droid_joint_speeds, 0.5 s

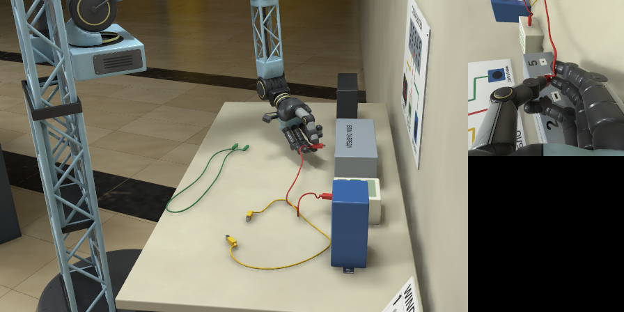R joints 4 69 -3 108 -97 64 1, 613 -324 865, 4 -92 -38, 3 38 -92, 5, tips 0 -10 173, 30 15 179, 0 18 179, -30 -25 143. Torso joints 652. Base. Camera -224 -1783 1579, 33 85 -41, 92 -39 -5

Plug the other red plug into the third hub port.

[-0.01, 0.04, 0.01, -0.06, 0.02, 0.00, -0.02, 1.00, 0.000, 0.000, 0.000, 0.000, 0.000, 0.000, 0.000, 0.000, 0.000, 0.000, 0.000, 0.000, 0.000, 0.000, 0.000, 0.000]
